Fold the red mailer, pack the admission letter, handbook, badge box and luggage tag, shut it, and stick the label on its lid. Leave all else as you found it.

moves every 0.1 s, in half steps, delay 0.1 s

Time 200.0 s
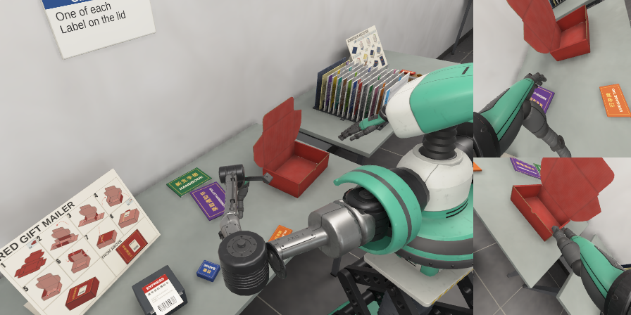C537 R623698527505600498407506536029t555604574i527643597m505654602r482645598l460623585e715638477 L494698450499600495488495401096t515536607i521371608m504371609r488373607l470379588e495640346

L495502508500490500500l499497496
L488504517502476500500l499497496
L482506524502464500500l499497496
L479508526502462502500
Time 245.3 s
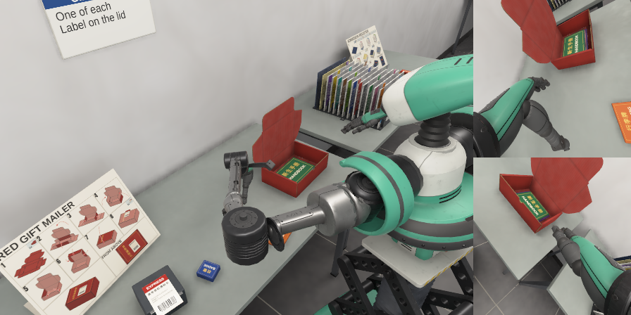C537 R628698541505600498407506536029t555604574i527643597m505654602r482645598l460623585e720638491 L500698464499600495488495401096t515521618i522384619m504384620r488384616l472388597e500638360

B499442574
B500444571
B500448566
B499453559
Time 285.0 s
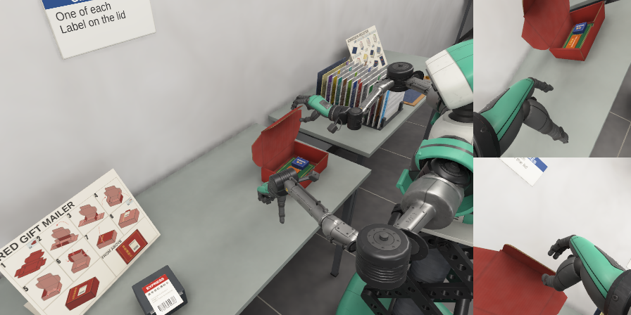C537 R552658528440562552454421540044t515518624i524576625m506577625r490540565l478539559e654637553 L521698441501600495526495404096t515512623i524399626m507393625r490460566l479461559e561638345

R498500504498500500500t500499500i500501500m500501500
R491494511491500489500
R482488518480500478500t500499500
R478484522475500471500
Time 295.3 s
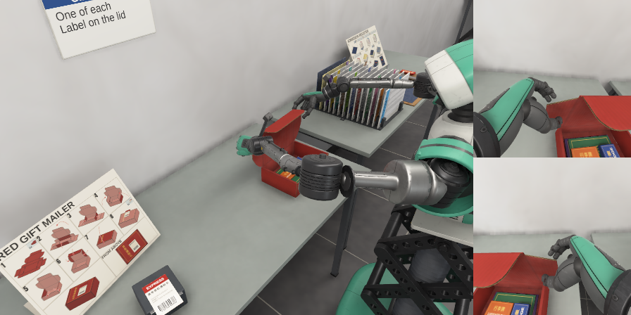C537 R561685575444571457440500580042t515518624i523575625m506576625r490540566l478539559e687650557 L507685513534571562588500452041t515482624i524425625m506425625r490460567l479461559e542629396

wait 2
Rt500502500i500498500m500498500 Lt500497500i500503500m500503500
Rt500504500i500495500m500496500 Lt500495500i500505500m500505500
Rt500504500m500496500 Lt500495500i500505500m500505500
Rt500504500i500495500m500496500 Lt500496500i500505500m500505500
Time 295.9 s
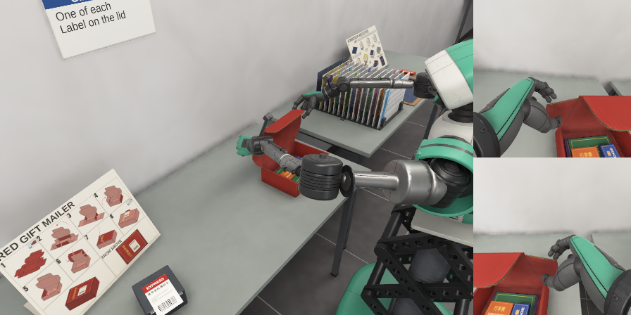C537 R561684575444571457440500580039t515520624i523573625m506574625r490540566l478539559e687650557 L507685513534571562588500452036t515479624i524428625m506428625r490460567l479461559e542629396

Rt500503500i500496500m500496500 Lt500496500i500505500m500505500
Rt499503500i500495500m500496500 Lt500496500i500505500m500505500
Rt499503500i500495500m500496500 Lt500496500i500505500m500505500
Rt500504500i500495500m500496500 Lt500496500i500505500m500505500
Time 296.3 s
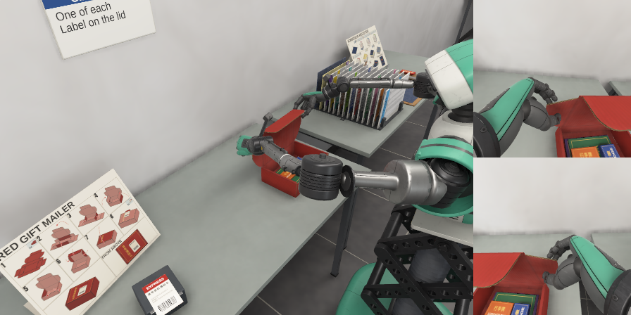C537 R561684575444571457440500580029t515524624i523567625m506568625r490540566l478539559e687650557 L507685513534571562588500452025t515474624i524434625m506434625r490460567l479461559e542629396

Rt500504500i500495500m500496500 Lt500495500i500505500m500505500
Rt500504500i500495500m500496500 Lt500495500i500505500m500505500
Rt500504500i500495500m500496500 Lt500495500i500505500m500505500
Rt500504500i500495500m500496500 Lt500495500i500505500m500505500
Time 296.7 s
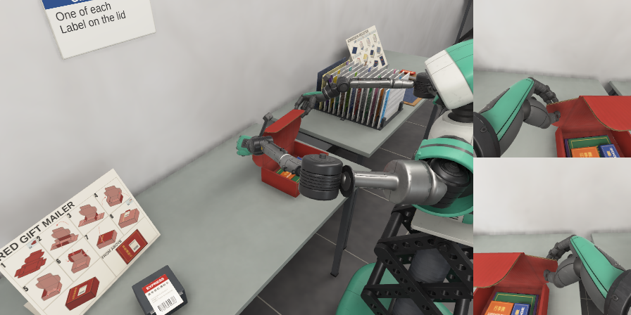C537 R561684575444571457440500580019t515528624i523561625m506563625r490540566l478539559e687650557 L507685513534571562588500452013t515468624i524440625m506441625r490460567l479461559e542629396

Rt500504500i500495500m500496500 Lt500495500i500505500m500505500
Rt500504500i500495500m500496500 Lt500495500i500506500m500505500
Rt500504500i500495500m500496500 Lt500495500m500504500
Rt500504500i500496500m500495500 Lt501491497i499504498m499504498r500500499
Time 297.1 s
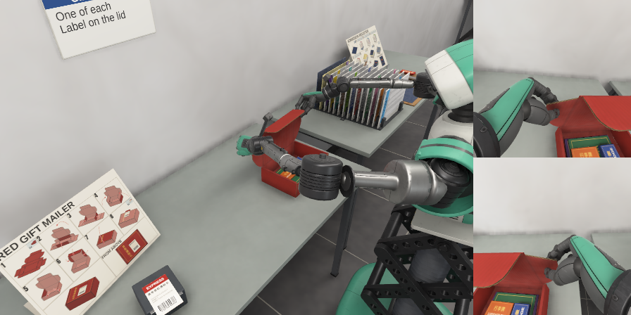C537 R561684575444571457440500580008t515533624i523555626m506558625r490540566l478539559e687650557 L507685513534571562588500452002t515464625i524446626m506446626r490460567l479461559e542629396

Rt500504500m500495500 Lt502482492i498507496m499508494r500500497l500500498
Rt500504500i500499499m500495500 Lt503475488i497510494m499512492
Rt500501500i500497499m500500499 Li498509495r500500497l501500497
R500500498t501510496i499493497m500496497r500500499l501500499 Lt503477490i498510496r500500497
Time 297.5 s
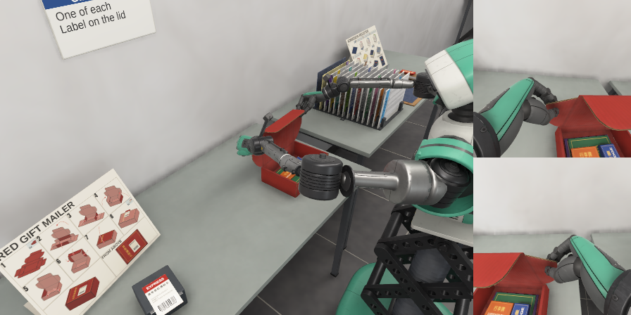C537 R561684576444571457440500580001t515537625i524552626m506553626r490540566l478539559e687650557 L508685514534571562587500451000t515461624i523449624m507447625r490460564l479461558e542629396

R502500498500502500500t502519492i497489496m500492495r500500497l501500497 Lr500500497l501499497
R505500494500512500500t503524489i496487494m499489494 L502496496500490500500r500500497
R509500491500520500500r500500497l501500497 L509498491500480500500e506460503
R511500489500526500500i496487494m499489494r500500497 L513498489500474500500m497513494r500500497l500500498e505474492
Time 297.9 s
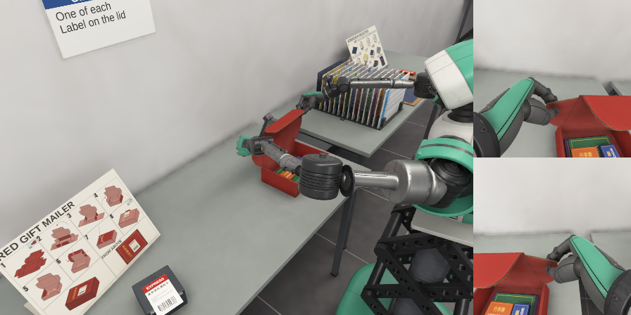C537 R562685575442571459442500582000t515539624i524550625m506553625r490540564l479539557e688650557 L507685513533571562589500454000t516461624i524449625m508447625r491460561l480460555e542627396

R511500489500526500500i495488495l501501498 L515498491500474500500e499504486
R509500487500526500500t503523490r500500497l500500498 L513498493500474500500e498516484
R509500487500524500500 L513500493502474500500t504477490i497509496m500514492r499499498l500499499
R509500487500524500500r500501497l500501498 L515500493502476500500
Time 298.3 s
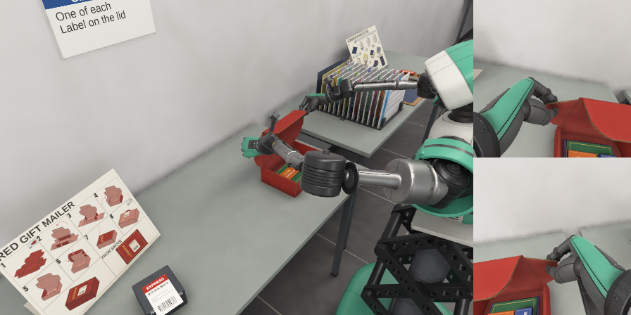C537 R563685573436571470458500591000t515539623i523550625m507553625r490540560l479540554e690650556 L510685512521571567595500470000t514461624i524450624m505446626r491460558l479460553e542625394

R508500485500524500500 L519500494500476500500
R506500482500526500500 L520498496500476500500t505477490i497508496r500499499l500499499
R506500480500524500500t505522491m498487493r500501498l500501499 L520498498500476500500
R504500478500524500500 L522498500502476500500
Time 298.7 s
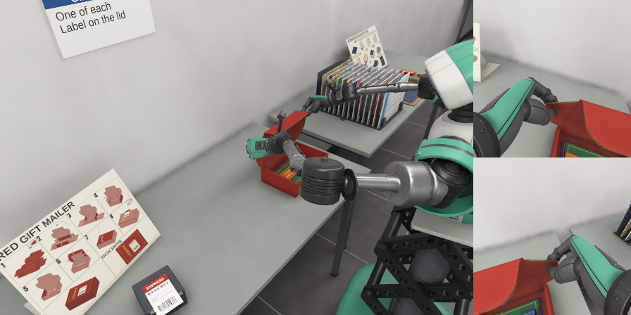C537 R565684571431571482474500597000t513539623i522549625m507554625r490541558l479541552e691651556 L512685510509571570599500487000t514460624i523450624m506446626r490459557l479459551e542629392

R503500474500526500500 L526500503502474498500m499516490r500498499e500498522
R501502470500528500500t507522491r500502499 L532500503502472498500
R499502468500528500500 L534498505500472500500
R497502468498528500500 L531500507500472500500
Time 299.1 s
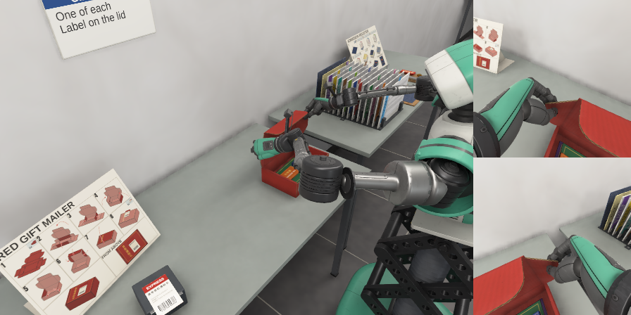C537 R566684568429570496493499600000t513540623i522550626m504554625r490542556l478541551e688653556 L515684509495570571600500506000t513460623i523449625m504446625r490457556l478459551e542629395

R495502469498528500500 L529500509502472500500
R493504469500528500500i497486493m501489494 L529500511502472500500i498511495m502513493
R493504469500528500500e446514497 L529502513502472500500
R491504469500528502500e442512494 L529500515502472498500e507522553
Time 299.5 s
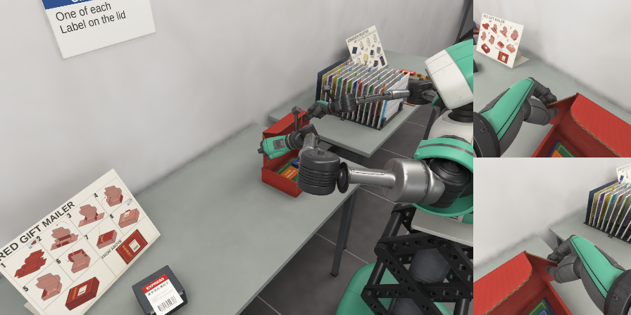C537 R566684563429570510514500599000t515539624i522551626m504552624r490543556l478541551e679657555 L520685510480570569596501527000t515460624i523448625m505448624r490457556l478459551e542630403

R485504468500532500500 L532502519500468498500e510536563
R483506464500534502500t503522490i498484493m501492496 L536504522502466500500e514544566
R497516464503522510500 L537514508512478505500e510550541
R515528465508508521500 L537526490521492512500e500558498
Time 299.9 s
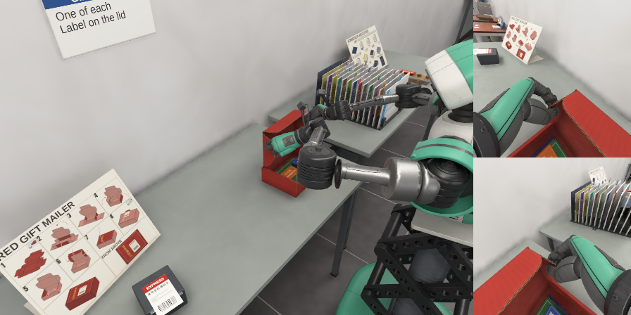C537 R565684558432568527536500593000t516539624i520553626m505550623r490543556l478541551e667659553 L525685512465569564588500548000t517461624i524447625m508449624r490457556l478459551e544636415

R529536469511500527500 L540534480527502515500e499578472
R529542469513498529500e539540492 L540538478529504515500e506606462
R527546472513498529500t501523490i501483493e540548484 L538542482529504515500e518624456
R525550474511498529500e538556480 L536548483529504517500e532632455
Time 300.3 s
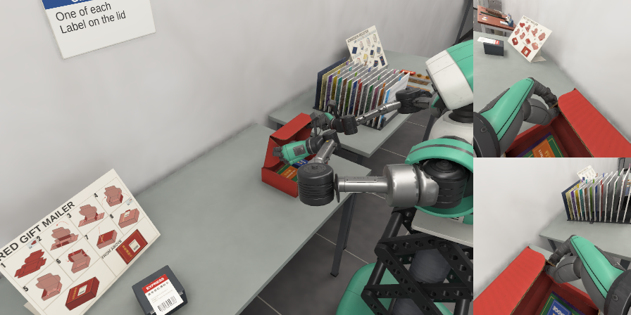C537 R569688552422552535541500591000t516538624i518552625m507551623r490543556l478541551e671665552 L531689508455553572585500553000t517461624i524447625m509448624r490457556l478459551e544651411

R520554478511496529500t499523490i499484494e539560472 L534552485529506517500e547630452
R516552477513496529500i495487495m498494497e547582454 L531554487529506515500e563628450
R512546479512496525500e550592437 L525550490525504512500t500477490i497512495e571614453
R510542481510496521500e552592425 L521544494521504510500e576598461
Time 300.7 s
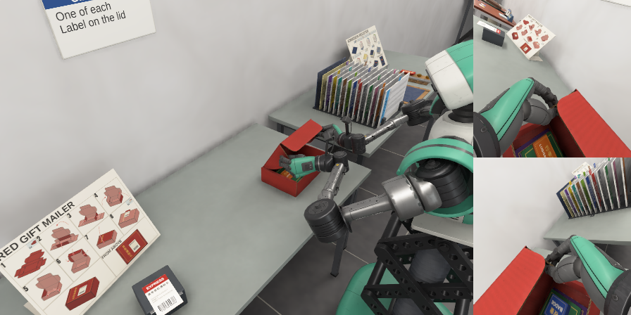C537 R575696548413530539540500591000t519538624i524552626m506551624r490543556l478541551e679678546 L536696504450530581585500553000t517461624i524447625m509447624r490457556l478459551e553677401

R505536486508496519500t496524489i496486494m500494497e546578422 L516538500517506510500e576582467
R503532490507496513500e539564427 L514534501511506507500e569564475
R501522494503498506500e523538452 L510524503e546538484
L507516507500504500500
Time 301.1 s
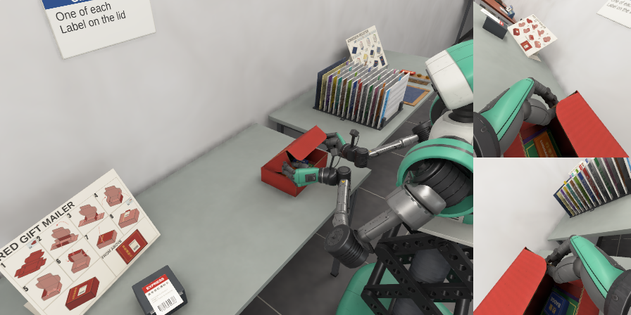C537 R577702546410515540541500591000t518538624i525551626m505551624r490543556l478541551e689694531 L538702501448515584585500553000t516461624i524447625m509447625r490457556l478459551e567694394

hold
R494506495
hold
Rt495523489
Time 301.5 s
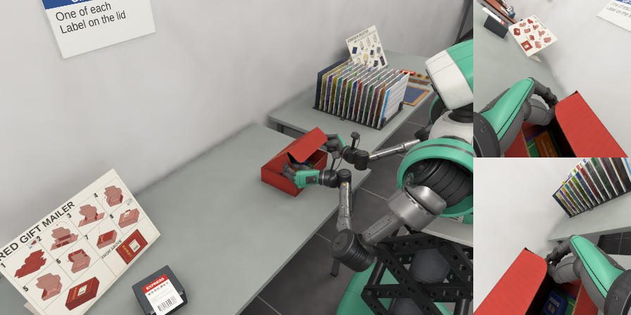C537 R578703546410513541541500591000t518538624i526552626m506551624r490543556l478541551e690696529 L539702501447513584585500553000t516461624i524447625m509447625r490457556l478459551e570696394

Rt496518493i496490496m500495498 L503508508
Rt499506498i499496499m500498499
Rt500499500i500501500m500501500 Lt502476490i497511496m496514493
Rt500499500i500501500m500501500
Rt500499500i501505501m500502500
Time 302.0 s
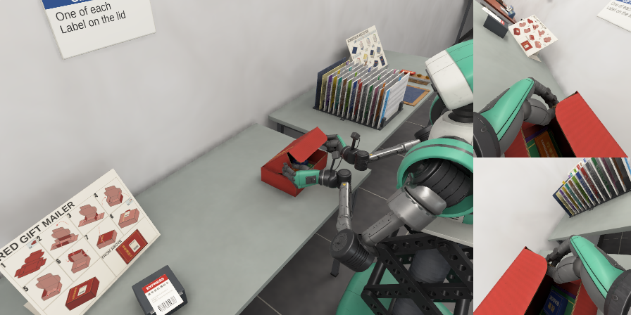C537 R577703545410513540541500591001t518536624i526553626m506552624r490543556l478541551e690696529 L538702501447513584585500553000t516461624i523447625m509447625r490457556l478459551e570696394

Rt500499500i501505501m500503500
Rt499495499i500507499m500506500r500499501l500499501
Rt498489500i500515498m500512501r500499502l501498503
Rt498491500i498511495m500511501r500498506l500498505
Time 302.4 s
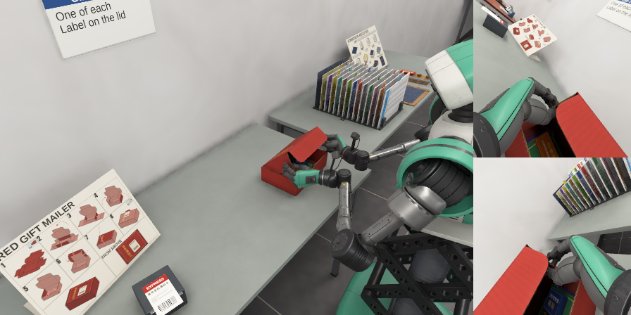C537 R577703545409514540540500592010t518533624i526559627m506557624r490543556l478541552e690696529 L538702501448513584585500553000t516461624i523448625m508447625r490457556l478459551e570696394

Rt498496501i499513496m500508501r500499504l500499504
Rt498500500i499503500m501504500r500499506
Ri499499502m501502500r500499505l501500502
Ri499495502m501500500r500499503
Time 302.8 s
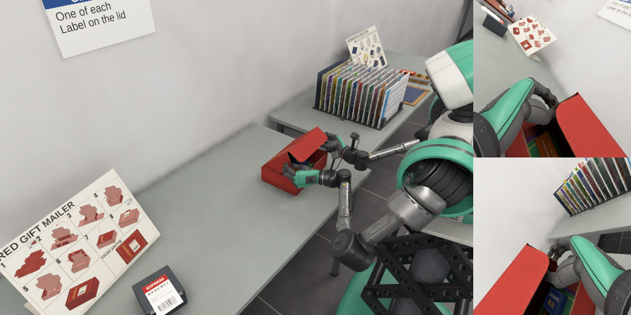C537 R577703545409514539540500592028t515526624i524571624m506568625r490541563l478539556e689696529 L539702502448513584585500552000t516461624i523448625m508448625r490457556l478459551e570696394

R500500502m500499500r500500502l500500502 Lt503476489i498509496m497514492
R504500500t500496500i500502500m500502500l500500502
R526496497i500503500 Lm499513493
R551492493m500503500e553492497 Lm502510495
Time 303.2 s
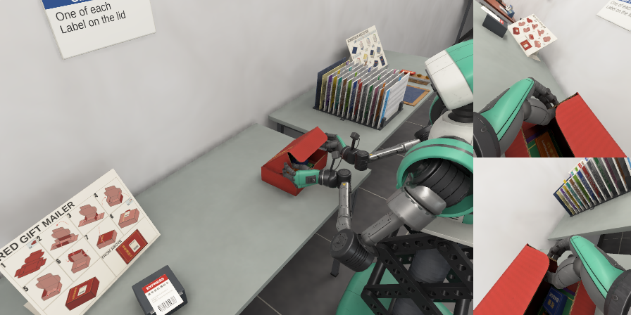C537 R578703545409514539540500592029t515525624i523569625m507569625r490540566l479539559e690696529 L539702502448513584585500552000t515462624i523448625m503448625r490457556l478459551e570696394

R567490492500498500500t500496500i500504500m500504500e569488493
R567488494500498496500t500497500i500503500e573482493
R555478511503492488500t500495500i500505500m500505500e568466507 Lt502476489m500512493
R537468530506486478500t500498500i500502500m500502500e562450522
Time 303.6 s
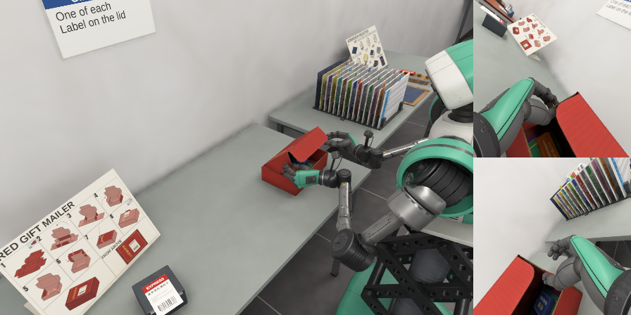C537 R591701544409516538538499592037t515521624i523573625m507573625r490540566l479539559e702693528 L539703502448514584585500552000t517461624i523448625m507448625r490457556l478459551e570696394

R518462542507482473500t500496500i500504500m500504500e549444531 Lt500476489m497513492
R502460544509480471500i500502500m500502500e533444533
R492462539509478469500t500496500i500503500m500504500e518442540
R487464533509478469500m500502500 Lm503509496
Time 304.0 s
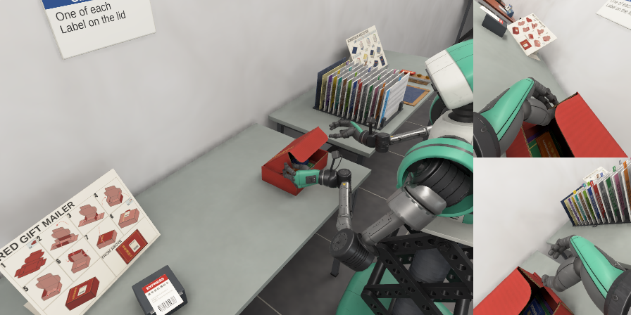C537 R594694552409532527524488596045t515517624i523577625m507577626r490540566l479539559e712682533 L539703502449514585585500552000t516462624i523448625m501448624r490457556l478459551e570696394

R482462522507480469500t500497500i500503500m500503500
R476462516507480469500
R473466505507480469500t500497500i500503500m500503500 Lt500476489m501511494
R472466497509478469500
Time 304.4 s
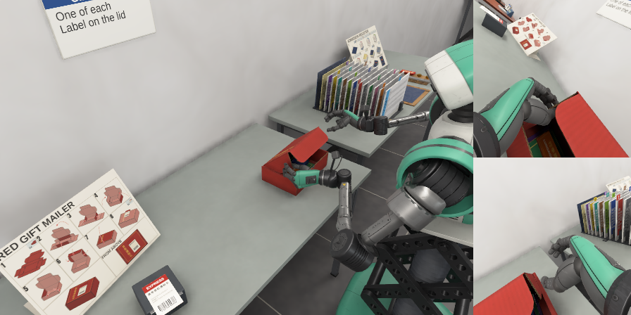C537 R590688556415551516506479597052t515513624i524580625m507580626r490540566l479539559e712672541 L539703502449515585586500552000t516461624i523448625m505448625r490457556l478459551e570696394

R469468491509478469500t500497500i500503500m500503500
R465468485507480469500
R462470480507480469500t500497500i500503500m499502500 Lt499476489m497513493
R460470476507478469500e438506518
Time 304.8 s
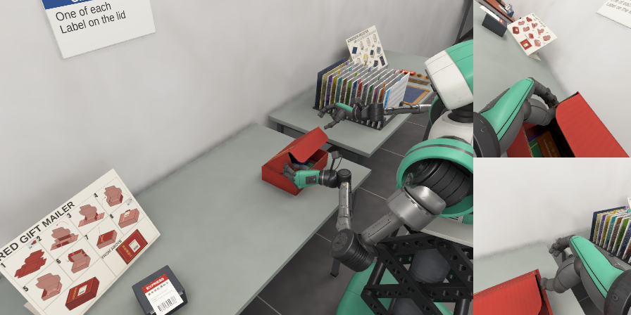C537 R584682553427568508487474596058t514510624i524583625m507584626r490540566l479539559e706670546 L539703502449515585585500552000t517461624i523448625m508448625r490457556l478459551e570696394

R460472474507478469500t501497500i500502500m500502500e432504516
R461474472509478469500i500502500m500502500e426504513
R459480470509478471500t500497500i500503500m500503500e423504511
R459486468507478471500t500498500i500502500 Lt498476489i499508497
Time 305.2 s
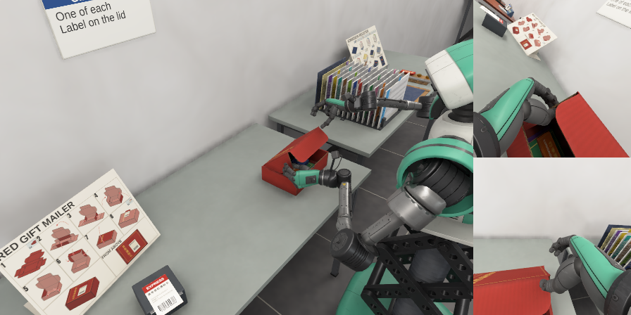C537 R576677547443582503466473590063t515507624i524586625m506586625r490540566l479539559e692671549 L539703502449515585585500552000t517461624i523448625m508448625r490457556l478459551e570696394

R461490466507480469500t500498500i500502500m500503500
R461494464509480469500t500498500i500502500
R462504460509478469500t500497500i500503500m500503500
R462510456507478469500 Li498507497
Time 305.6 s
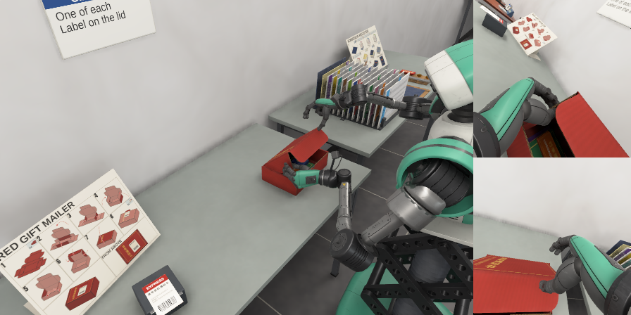C537 R568676540462592501448477582069t515505624i524589625m506589625r490540566l479539559e675671550 L539703502449515585585500552000t517461624i524448625m508448625r490457556l478459551e570696394

R464518454507478469500t500497500i500502500m500503500
R465524450507478471500i500502500
R467530449509480471500t500497500i500502500m500502500
R471532449509482473500t500498500i500502500e440490480 Lt498481492i498505498m497511494
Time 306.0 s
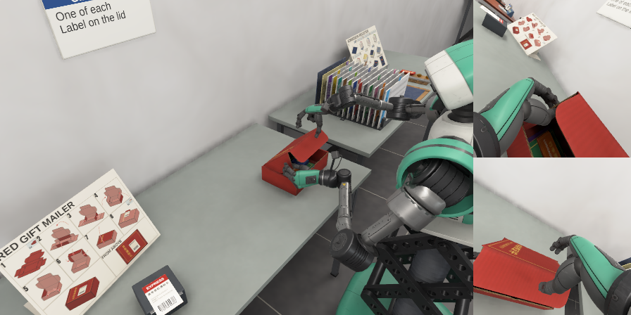C537 R562680530483599502432487572075t515502624i524592625m506592625r490540566l479539559e660670547 L539703502449515585585500552000t517461624i525448625m508448625r490457556l478459551e570696394

R486530460506486480500t500499500 Lt499494498i499502499m499503498
R505528472 Lt500501500i500499500m500499500
R516528481500498498500 Lt500501500
R517522486 Lt500501500i500498500m501498500
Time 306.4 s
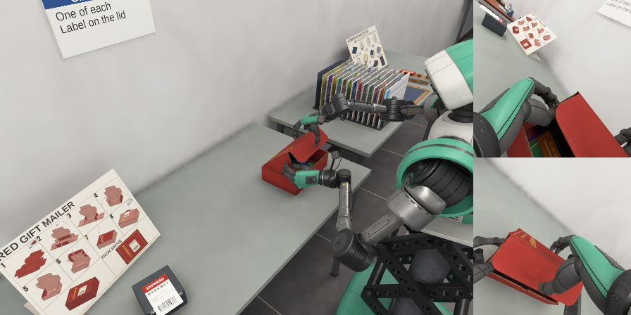C537 R560687522494600505425492566077t515500624i524593625m506593625r490540566l479539559e652670544 L539704502449515585586500552001t517463624i524447625m508447625r490457556l478459551e570696394

R511512491 Lt500502500i500498500m501497500
Lt499505500i500494500m500492500r500501501l500501501
Lt499511500i500487500m500487500r500501502l501503503
Ri500499500 L502498496t499502500i499496500m498497500r500502506l500502505
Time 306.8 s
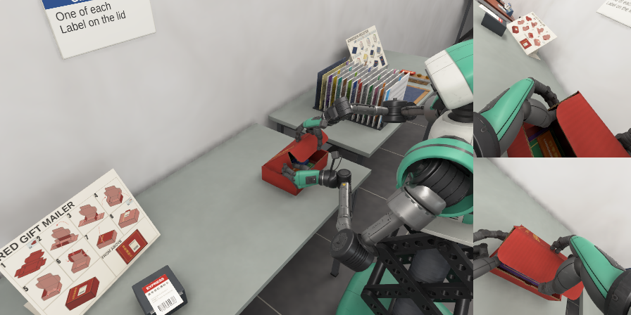C537 R562689521494600505425492566079t515500624i524594625m506594625r490540566l479539559e654671544 L539704502449515585586500551011t517467624i525442625m509441625r490457556l478459551e570696394

L509496473t499504500i499495500m498496500r500501504e515510471
Ri500498500 L515492447t499503500i500497500m498497500r500503504l500500502e530516443
Rm500499500 L518490433t499509500i500491500m499491500r500501505l500499503e541518428
L515488429502500500500t500502500i500497501m499498501e543514426
